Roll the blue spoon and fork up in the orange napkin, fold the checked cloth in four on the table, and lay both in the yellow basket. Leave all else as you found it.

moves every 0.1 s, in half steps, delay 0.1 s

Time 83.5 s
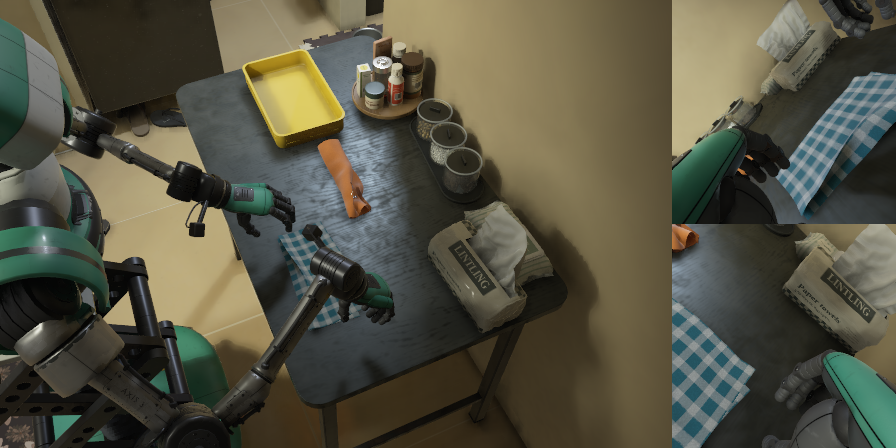C552 R507759398479597491584522550034t515522624i521571626m504571625r488571621l472574609e446724328 L463763452525597506403525499058t515490624i521417625m504416625r487416622l473416609e363737503

R511462406513490477500 L517496495501538504500l500497500
R512458409510490478500 L515496495502538505500
R511456417508490479500 L515496493501538504500
R508470448505494487500 L515496493500536506500
L515496493500536506500
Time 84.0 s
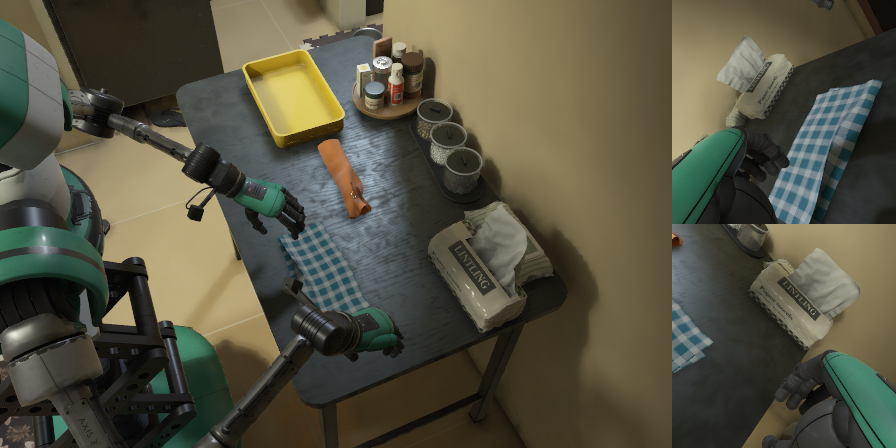C552 R510749376500600499581501559034t515522624i521571626m504571625r488571621l472574609e433712304 L467763450522598499408521532060t515491624i521416625m504416625r487416622l473413609e368730511

L515496493501538504500
L517498494501538504500
L515496493501538504500
L514496490500538506500
L515496493500536506500
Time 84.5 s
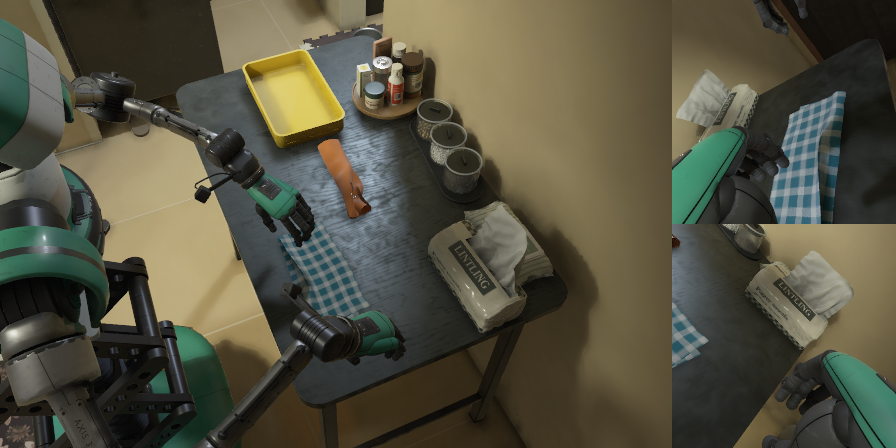C552 R511748375501600499581500559034t515522624i521571626m504571625r488571621l472574609e432710302 L471762449517598495420517558060t515491624i521416625m504416625r487416622l473413609e376723516

L515496493501536504500e542478502
L515496493501538504500
L514496490501538504500
L514496490500536506500
L514498490502536505500
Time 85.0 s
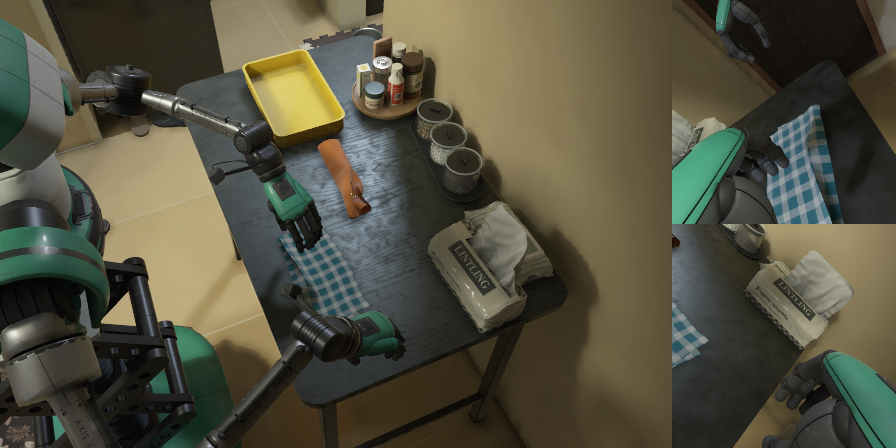C552 R511748375500600499581500559034t515522624i521571626m504571625r488571621l472574609e432710302 L475761446509599491446513583060t515491624i521416625m504416625r487416622l473413609e387719515

L517502489502536505500
L521504484502530505500
L529512472505518504500
L538520461509506505500
L542526454511500504500
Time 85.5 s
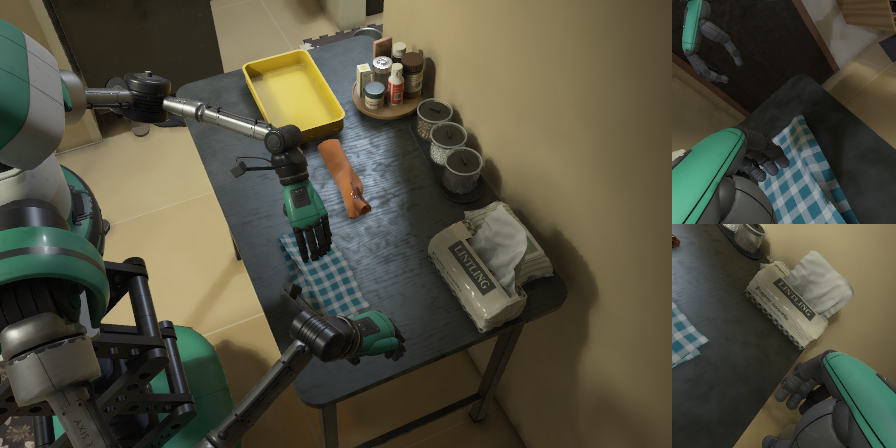C552 R511748375500600499581500559034t515522624i521571626m504571625r488571621l472574609e432710302 L481763441503600492467508594060t515491624i521416625m504416625r487416622l473413609e399718508

L539526457511500504500
L523518472508500501500
hold
R498498499
L499498502
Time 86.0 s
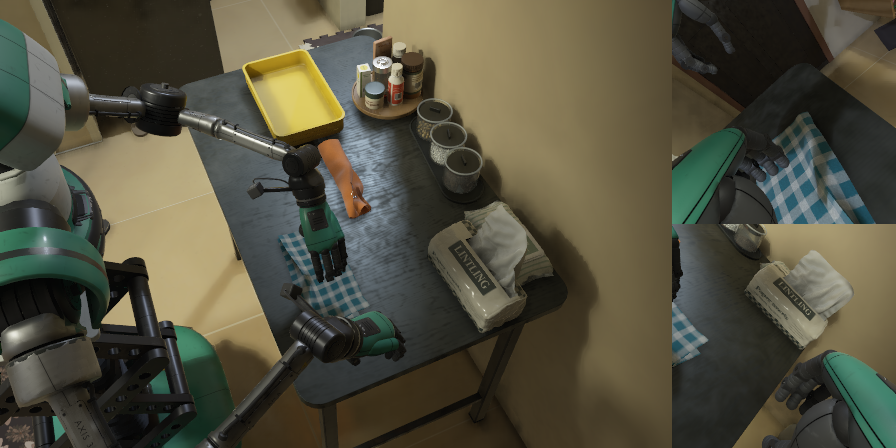C552 R511748375500600499581500559034t515522624i521571626m504571625r488571621l472574609e432710302 L487768435501600499467501594060t515491624i521416625m504416625r487416622l473413609e408717498

L500502500
R500500500 L500522500500496500500
L500544500500492500500
L500548500
L500540500
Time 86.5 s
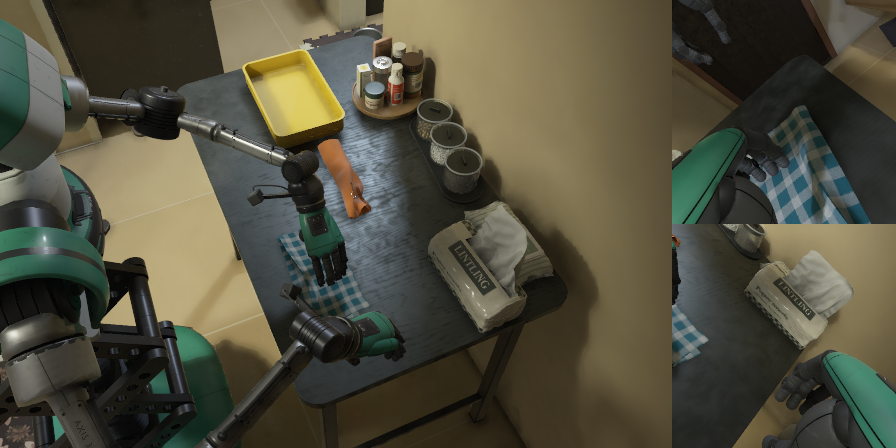C552 R511748375500600499581500559034t515522624i521571626m504571625r488571621l472574609e432710301 L487773435501600499464501593060t515491624i521416625m504416625r487416622l473413609e408719497

L500522500500500500500
L500508500
hold
Lt500499500
Lt500496500i500503500m500502500r500503500l500503500
Lt500494500i500505500m500505500r500505500l500505500
L499504502l500505500
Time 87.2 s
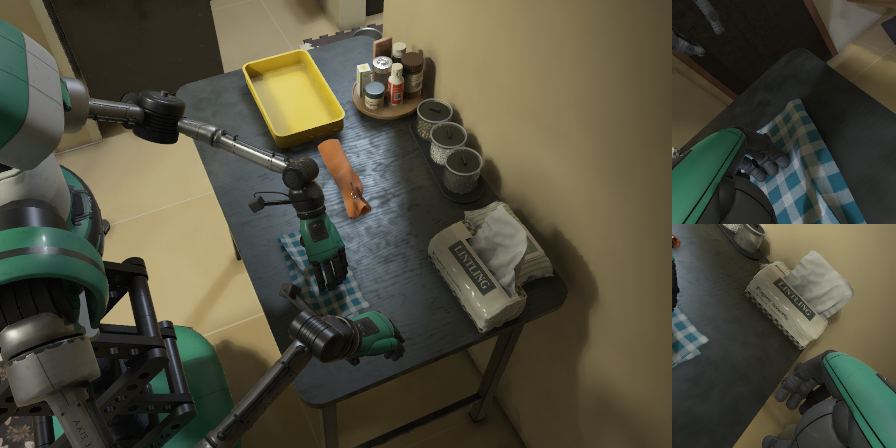C552 R510748375500600499581500559034t515522624i521571626m504571625r488571621l472574609e432710301 L487777435501600499464501593060t515491624i521416625m504416625r487417622l473415609e407720496

Lt500494500i500505500m500505500r500505500l500505500
Lt500495500i500505500m500504500r500505500l500505500
Lt500495500i500505500m500504500r500505500l500505500
Lt500495500i500505500m500504500r500505500l500505500
Lt500495500i500505500m500504500r500505500l500505500
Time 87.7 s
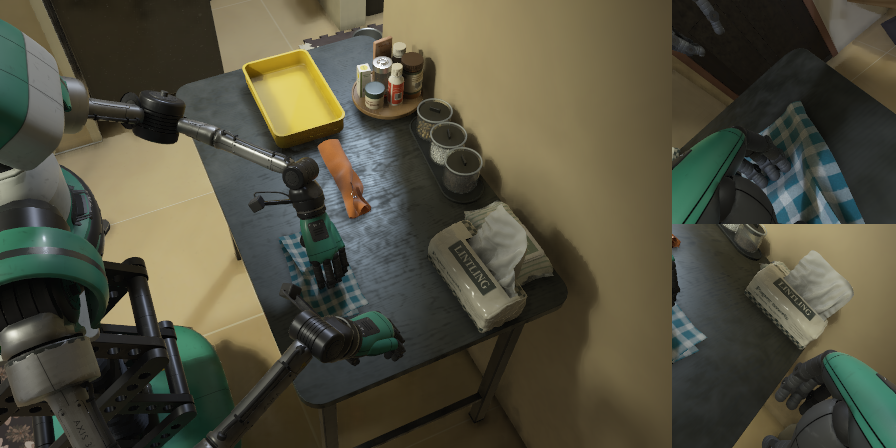C552 R510748375500600499581500559034t515522624i521571626m504571625r488571621l472574609e432710301 L487777435501600499464501593048t515486624i521422625m504423625r487425622l473423609e407720496

Lt500495500i500505500m500504500r500506500l500505500
Lt500495500i500505500m500504500r500506500l500505500
Li500505500m500504500r500506500l500505500
Lt500495500i500505500m500504500r500506500l500505500
Li500505500m500504500r500506500l500505500
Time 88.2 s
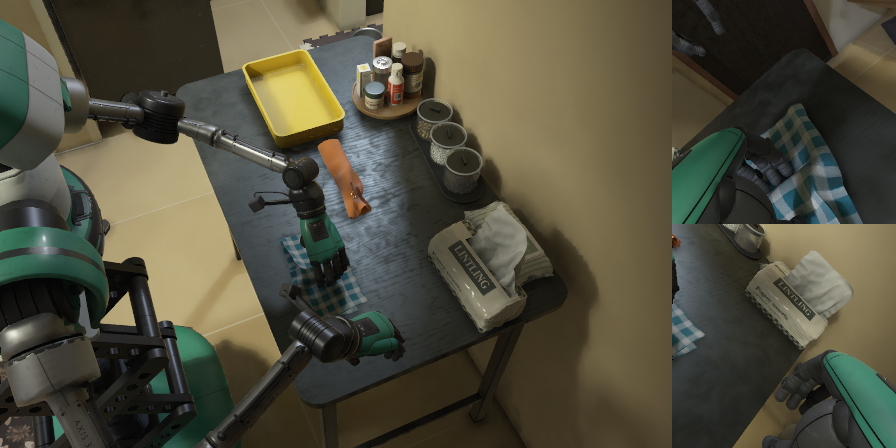C552 R510748375500600499581500559034t515522624i521571626m504571625r488571621l472574609e432710301 L487777435501600499464501593039t514482624i521427625m504428625r487432622l472430609e407720496

L497504501t501495500i500505500m500504500r500506500l500505500
Lt501495500i500505500m500504500r500506500l500505500
Lt501495500i500506500m500504500r500506500l500505500
Lt500495500i500506500m500504500r500506500l500505500
Lt500495500i500506500m500504500r500506500l500505500
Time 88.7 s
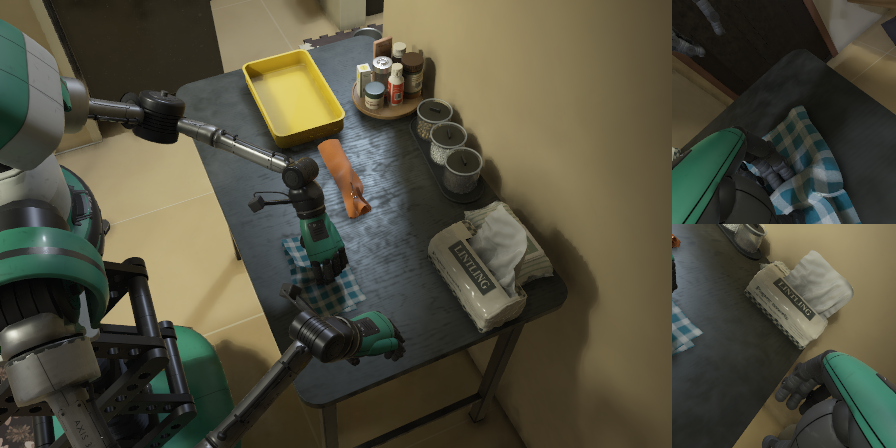C552 R511748375500600499581500559034t515522624i521571626m504571625r488571621l472574609e432710301 L487777434501600499464501593027t515476624i521434626m504435625r487443622l472438609e407720496

Lt500495500i500507499m500504500r500506500l500505500
Lt500494500i500507499m500504500r500506500l500505500
Lt500494500i500507499m500504500r500506499l500505500
Lt500493500m500504500l500506500
Lt500493499i500505500m500504500l501506500
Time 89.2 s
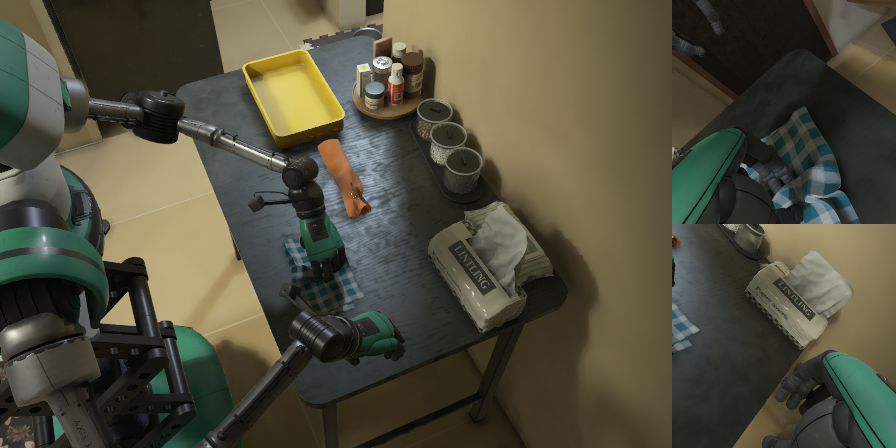C552 R510748375500600499581500559034t515522624i521571626m504571625r488571621l472574609e432710301 L487777435501600499463501593014t515471625i521442625m504441625r487451622l472446609e407720496

Lt500492499i500504500m500504500
L500500500t501492499i500504500m500504500
L500482500i500506500m500505501
L500460500t501499500i500506500m500505500
L500444500502500501500i500506499m500505500e507474515
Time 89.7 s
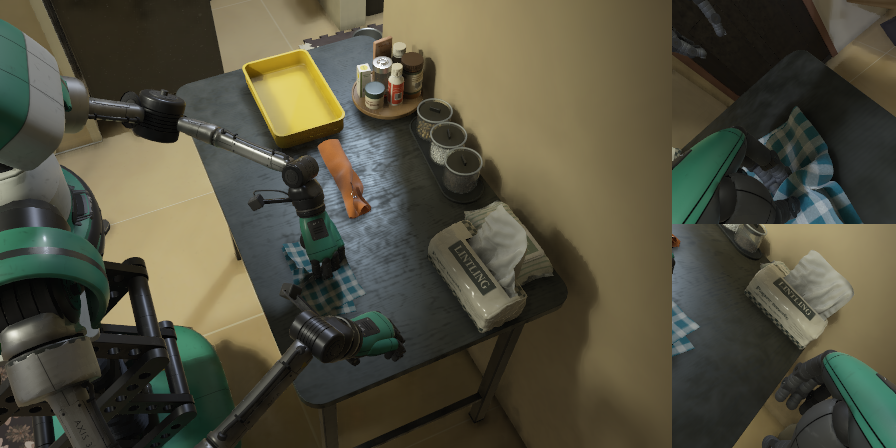C552 R511748375500600499581500559034t515522624i521571626m504571625r488571621l472574609e432710301 L487774435500600499464501593002t515463625i521447626m504447626r487453621l473451609e407720496

L500444500t500497499i500504499m500502499
L500464500t501490497i499505498m500502498
Lt501484495i499507497m500503498
L500498500t502482494i499509496
hold
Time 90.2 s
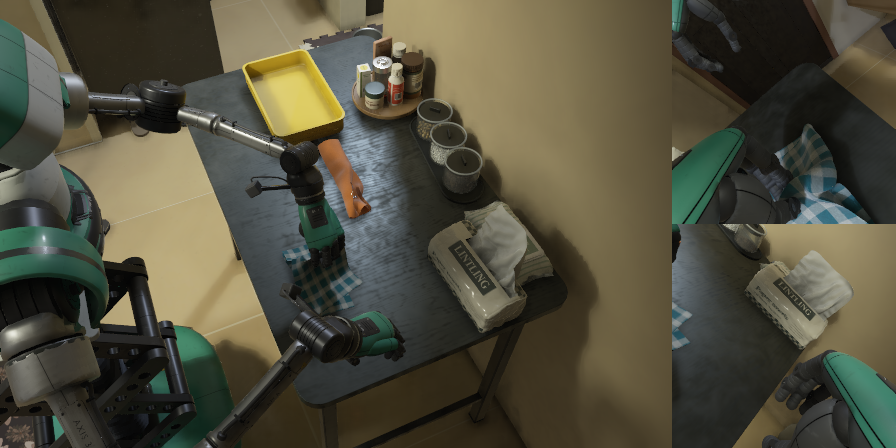C552 R511748375500600499581500559034t515522624i521571626m504571625r488571621l472574609e432710301 L487766435500600500464500593000t515464625i521449626m504449625r487453621l473451609e408716499

Lm501505498
hold
hold
L499498497
hold
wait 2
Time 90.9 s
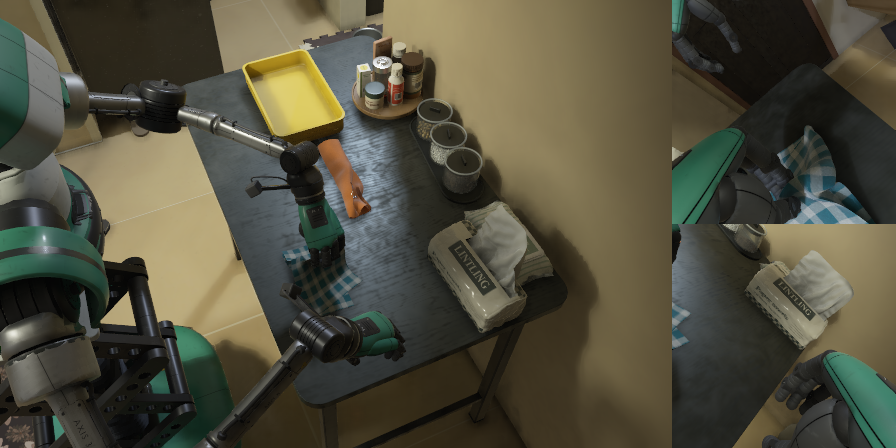C552 R511748375500600499581500559034t515522624i521571626m504571625r488571621l472574609e432710301 L487765434500600500464500593000t515464625i522449626m505448626r487453621l473451609e409716499

hold
L499468504502500501500
L498438506506500502500
L497420508506500502500
L495422509508500503500
L492428521508500503500
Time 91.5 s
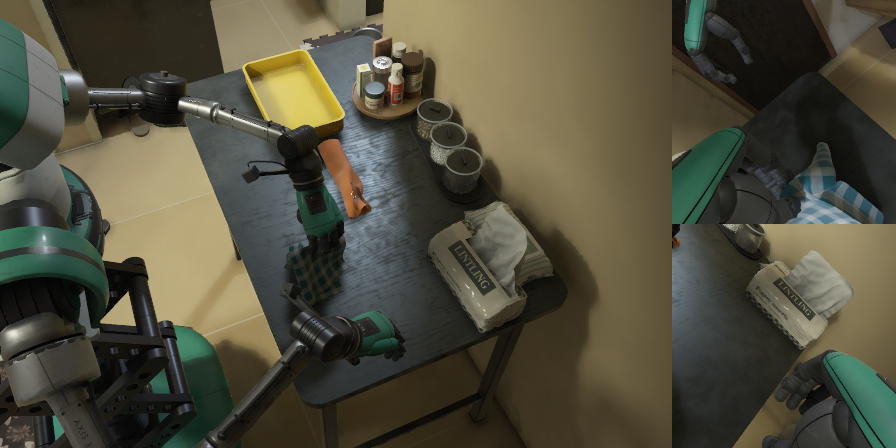C552 R511748375500600499581500559034t515522624i521571626m504571625r488571621l472574609e432710301 L487753436499600503464497593000t515464625i522449626m505448626r487453621l473451609e410712500

L488438534509500505500
L480462555511500506500
L474484571513500505500
L469498578515500505500e472482541
L471502581514500507500e471482538
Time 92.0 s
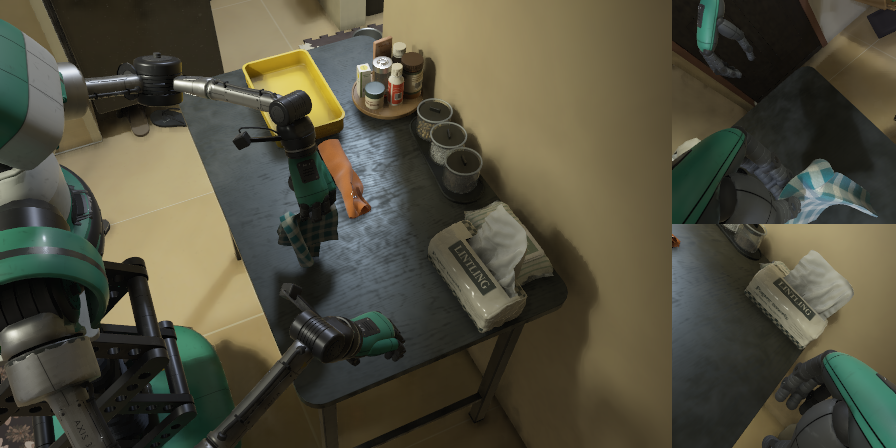C552 R511748375500600499581500559034t515522624i521571626m504571625r488571621l472574609e432710301 L482743449496599513464486592000t515464625i522449626m505448626r487453621l473451609e409705507

L471504581514500507500e470484536
L471504579512500507500
L471504579512500507500
L471502579512500507500
L471502579515500505500
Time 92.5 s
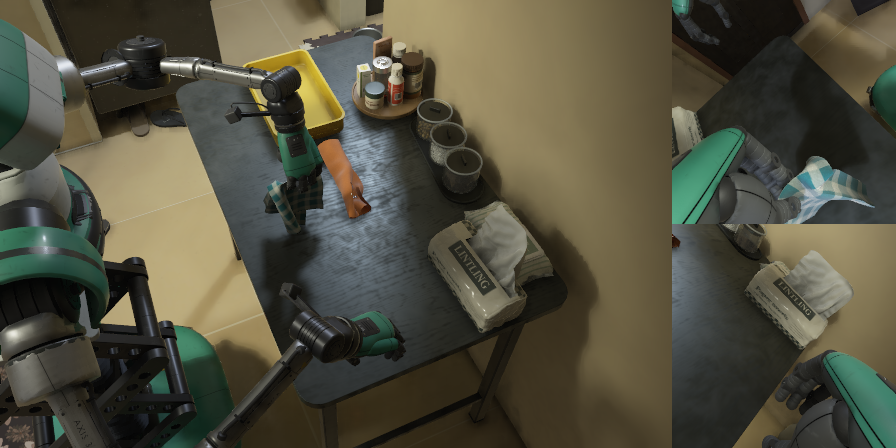C552 R511748375500600499581500559034t515522624i521571626m504571625r488571621l472574609e432710301 L474744470491596524465474590000t515464625i522449626m505448626r487453621l473451609e401702516

L473504575513500505500
L482502549509500503500
hold
hold
hold
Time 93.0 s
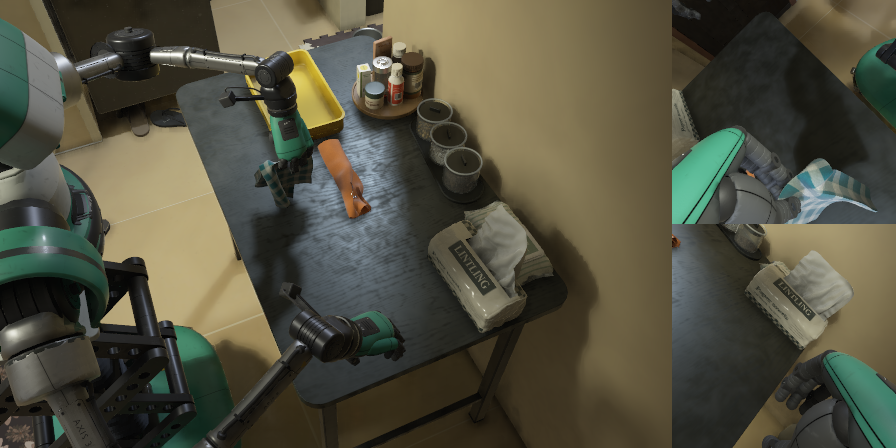C552 R511748375500600499581500559034t515522624i521571626m504571625r488571621l472574609e432710301 L470744483488594532466466588000t515464625i522449626m505448626r487453621l473451609e395700521

hold
hold
hold
hold
hold
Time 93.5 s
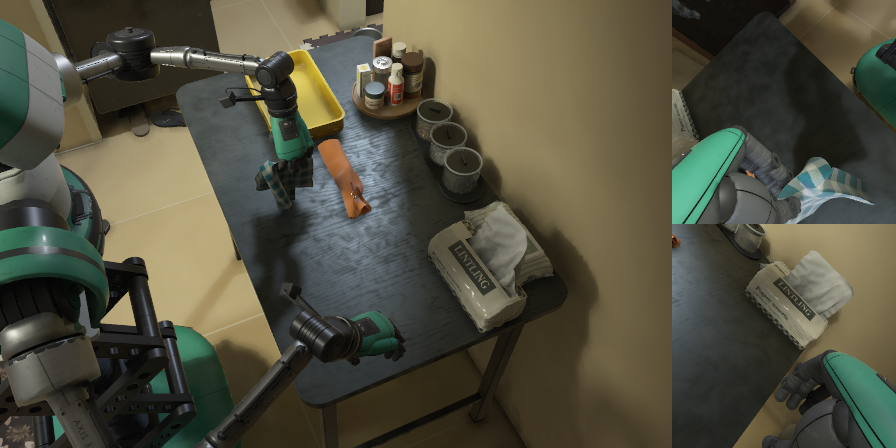C552 R511748375500600499581500559034t515522624i521571626m504571625r488571621l472574609e432710301 L470744483488594532466466588000t515464625i522449626m505448626r487453621l473451609e395700521

hold
hold
hold
hold
hold
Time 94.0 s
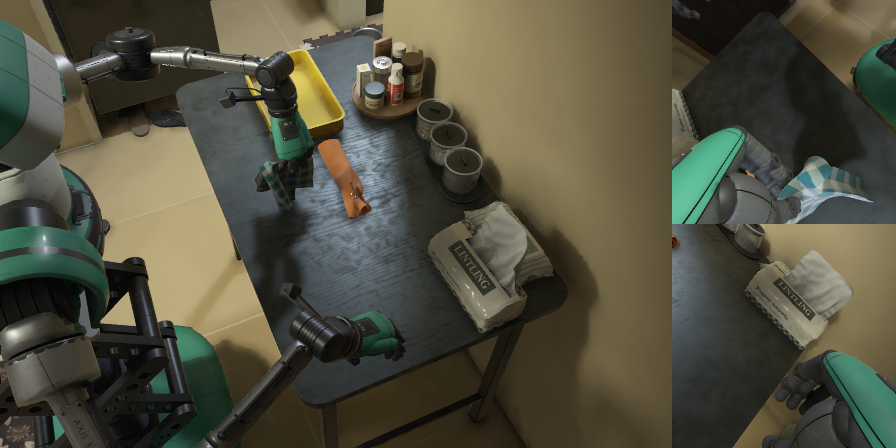C552 R511748375500600499581500559034t515522624i521571626m504571625r488571621l472574609e432710301 L470744483488594532466466588000t515464625i522449626m505448626r487453621l473451609e395700521

hold
hold
hold
hold
hold
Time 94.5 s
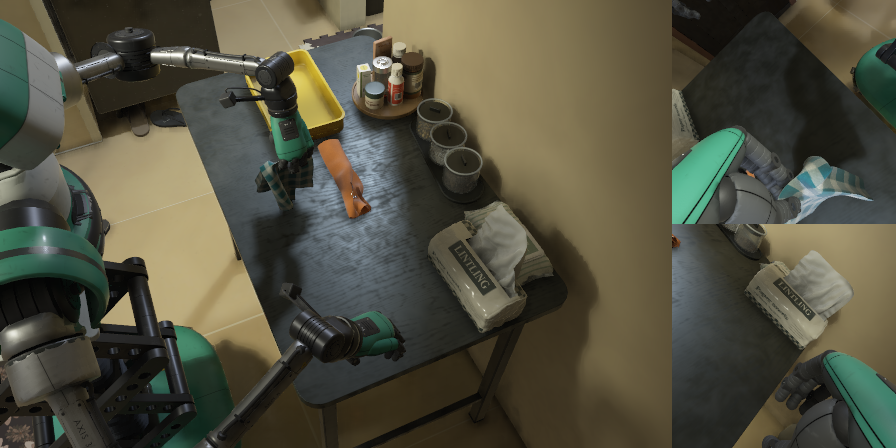C552 R511748375500600499581500559034t515522624i521571626m504571625r488571621l472574609e432710301 L470744483488594532466466588000t515464625i522449626m505448626r487453621l473451609e395700521

hold
hold
L501502498
L507516481508500503500
L513530464514500507500
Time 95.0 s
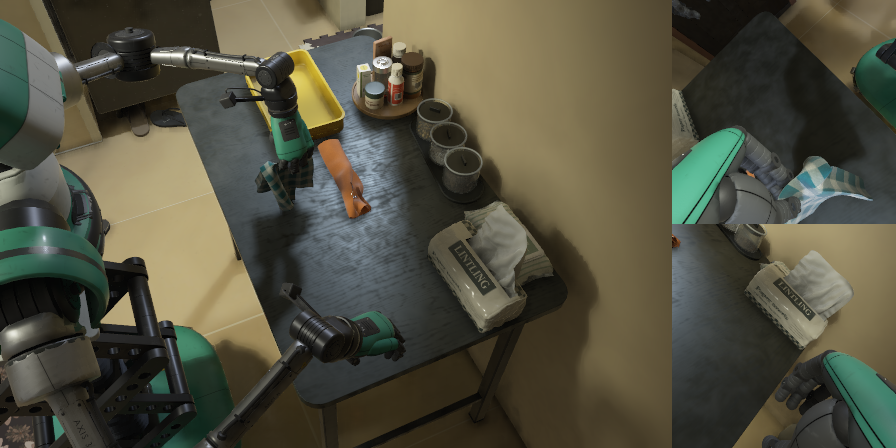C552 R511748375500600499581500559034t515522624i521571626m504571625r488571621l472574609e432710301 L470744483488594532466465587000t515464625i522449626m505448626r487453621l473451609e395700521

L520532450518500509500
L522528446519500507500
L522522444517500506500
L520520445515500505500
L519520447513500505500
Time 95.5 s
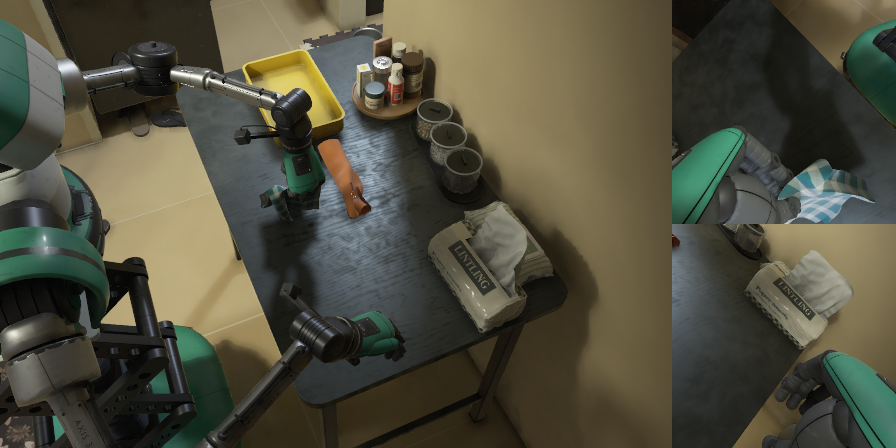C552 R511748375500600499581500559034t515522624i521571626m504571625r488571621l472574609e432710301 L475752470481587546469450581000t515464625i522449626m505448626r487453621l473451609e407702511

L520520450511500504500e540496453
L520522450511500504500e539496452
L520526452512500502500
L516532455511500504500
L515530459511500504500
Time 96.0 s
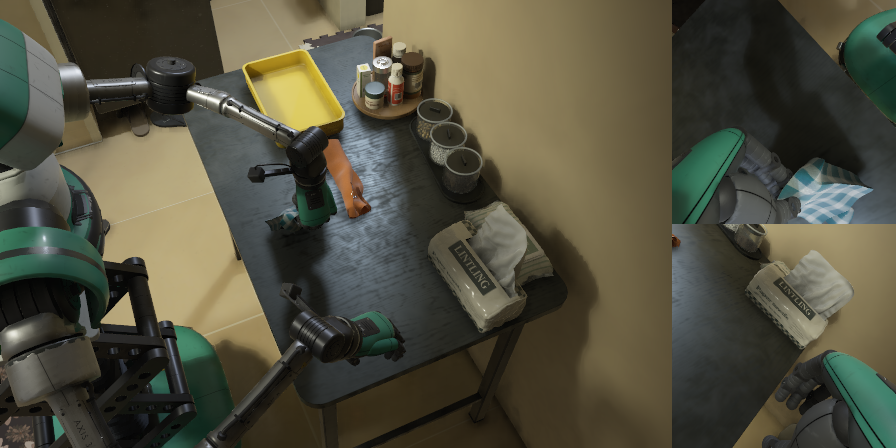C552 R511748375500600499581500559034t515522624i521571626m504571625r488571621l472574609e432710301 L480758458478580556471440575000t515464625i522449626m505448626r487453621l473451609e417702498

L514532461511500504500
L513534464510500502500
L512534468508502503500
L510532472506502502500
L509530476506500502500
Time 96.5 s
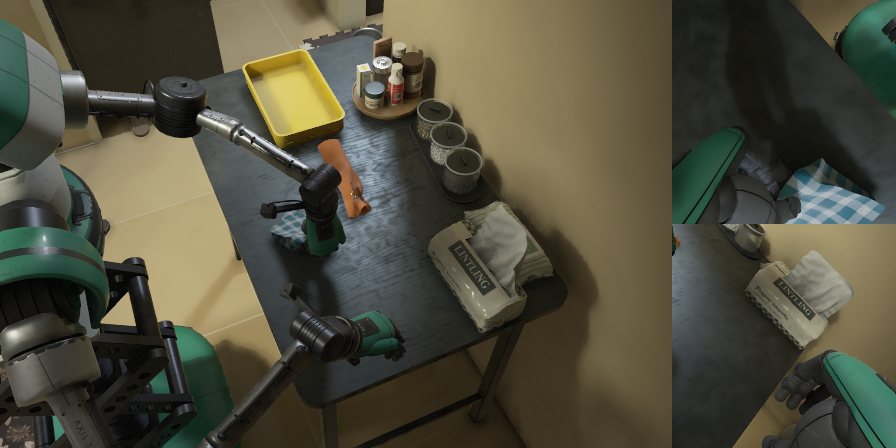C552 R511748375500600499581500559034t515522624i521571626m504571625r488571621l472574609e432710301 L483766449475574563474433569000t515464625i522449626m505448626r487453621l473451609e423703484

L508528479
L505518487503500499500
hold
hold
hold
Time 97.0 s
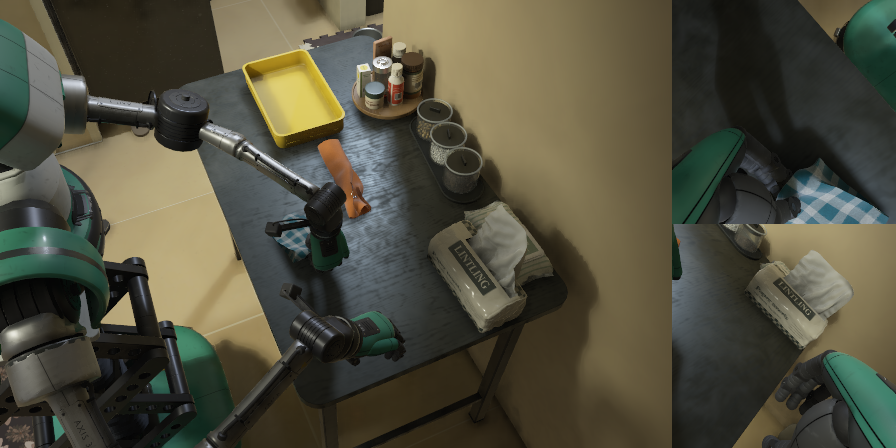C552 R511748375500600499581500559034t515522624i521571626m504571625r488571621l472574609e432710301 L485771445475572565473431567000t515464625i522449626m505448626r487453621l473451609e425705476

hold
L497476508489500496500
L495450513477500492500
L495434519471500487500
L498432518469500487500
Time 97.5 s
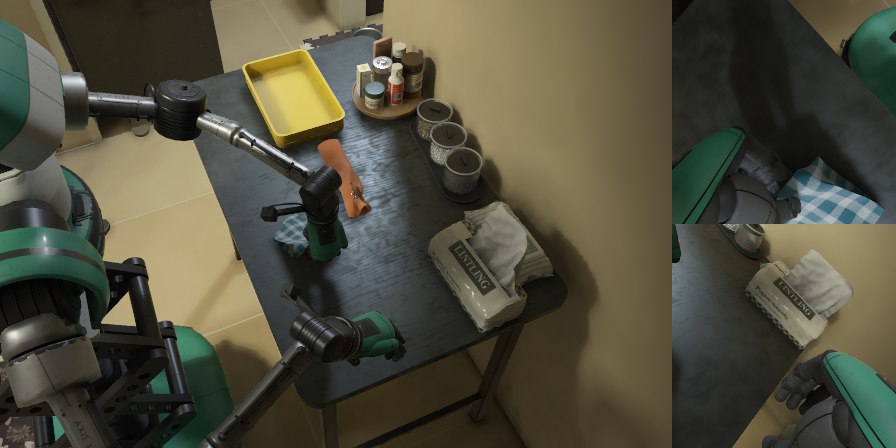C552 R511748375500600499581500559034t515522624i521571626m504571625r488571621l472574609e432710301 L484767446477578559472437572000t515464625i522449626m505448626r487453621l473451609e423704483

L503430516466500488500e472490564
L507430511464500487500e474490554
L511432510464500487500m500505497
L512438509465498485500
L514454507473490486500
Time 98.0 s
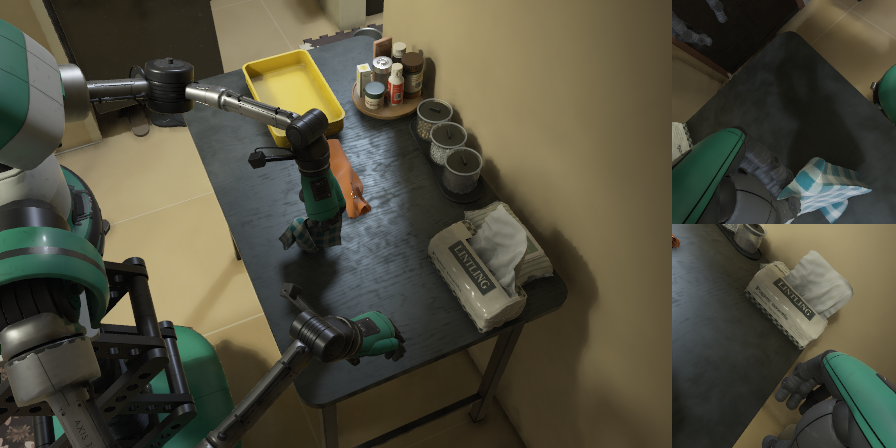C552 R511748375500600499581500559034t515522624i521571626m504571625r488571621l472574609e432710301 L486748449489595529465469588000t515464625i522449626m504448626r487453621l473451609e416703499

L515472505481480487500
L516486502488472487500
L515492501492466487500
L513494500494464487500
L513494500494464487500
